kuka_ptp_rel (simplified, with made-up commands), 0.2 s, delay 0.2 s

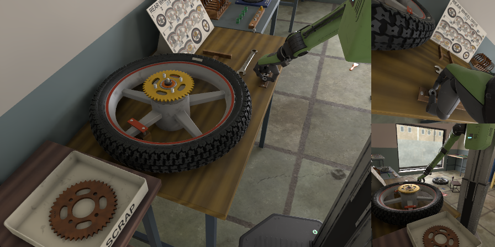R joints -37 45 77 -16 65, 219 -519 18, -2 -4 -100, 86 -51 0, 7, tips 18 31 106, 18 62 108, 6 44 67, -10 41 59. Torso joints 896. Base. Camera 287 535 777, 19 -69 -70, -98 -21 -6

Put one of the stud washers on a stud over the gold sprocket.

PTP_REL {A1 -0.73, A2 0.63, A3 0.67, A4 0.26, A5 1.10}
GRIP(0.0)
SET_middle({middle_x 0.0, middle_y 1.0, middle_z -0.5})
